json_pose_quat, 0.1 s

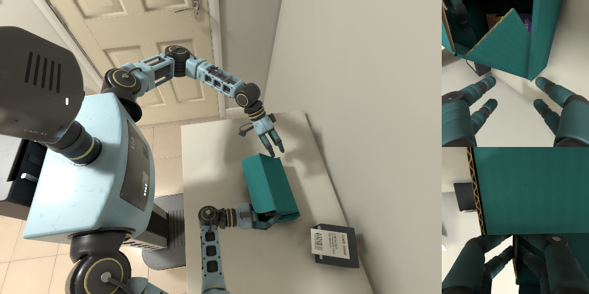R 482 -119 911, 99 -5 -10, 6 100 6, 0, tips 18 -6 130, 19 6 130, -19 7 131, -19 -5 131. L 533 111 938, 37 -62 -70, 1 75 -66, 53, tips 18 35 131, 19 -35 131, -19 -35 131, -19 36 131. Base. Camera 325 -246 1659, 2 48 -88, 99 -13 -6
{"right": {"position": [0.482, -0.119, 0.911], "rotation": [0.672, 0.043, 0.739, 0.004], "gripper": 0.000, "thumb": [0.018, -0.006, 0.130], "index": [0.019, 0.006, 0.130], "middle": [-0.019, 0.007, 0.131], "ring": [-0.019, -0.005, 0.131]}, "left": {"position": [0.533, 0.111, 0.938], "rotation": [0.177, -0.062, 0.919, -0.347], "gripper": 0.053, "thumb": [0.018, 0.035, 0.131], "index": [0.019, -0.035, 0.131], "middle": [-0.019, -0.035, 0.131], "ring": [-0.019, 0.036, 0.131]}, "base": [0.000, 0.000, 0.000]}

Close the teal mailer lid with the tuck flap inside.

{"right": {"position": [0.482, -0.119, 0.910], "rotation": [0.672, 0.043, 0.739, 0.003], "gripper": 0.001, "thumb": [0.019, 0.015, 0.118], "index": [0.020, -0.024, 0.108], "middle": [-0.018, -0.022, 0.112], "ring": [-0.018, 0.030, 0.104]}, "left": {"position": [0.540, 0.077, 0.934], "rotation": [0.010, -0.009, 0.898, -0.440], "gripper": 0.054, "thumb": [0.018, 0.036, 0.131], "ring": [-0.019, 0.035, 0.131]}}
